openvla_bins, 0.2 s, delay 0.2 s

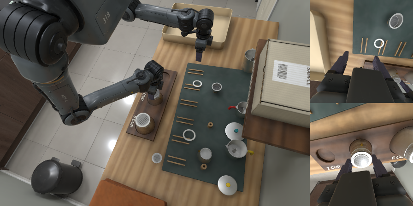R -7 -58 1016, -1 40 92, -33 86 -38, 62. L 240 -262 996, 13 44 89, -34 86 -38, 76. Base. Camera 970, -13 -44 -89

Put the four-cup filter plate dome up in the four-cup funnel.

128 128 128 128 128 128 200 128 128 128 128 128 128 206 128 128 128
